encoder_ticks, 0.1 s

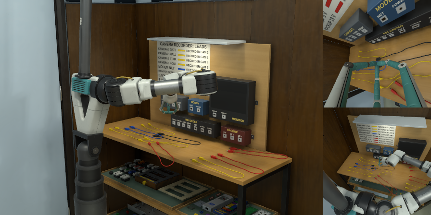R joints 109 57 -104 123 -100 42 21, 532 -25 170, 45 54 -71, -46 -55 -70, 0, tips 0 -7 197, 5 2 197, -5 2 197. Torso joints 291. Base. Camera -1025 -1635 717, 66 71 -23, 73 -68 -1
3291,2698,864,3443,915,2522,2291,0,0,-7,197,5,2,197,-5,2,197,291,0,0,2048

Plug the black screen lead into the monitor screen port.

3221,2703,859,3369,1078,2463,1981,15,0,-14,199,12,7,200,-12,7,200,291,0,0,2048
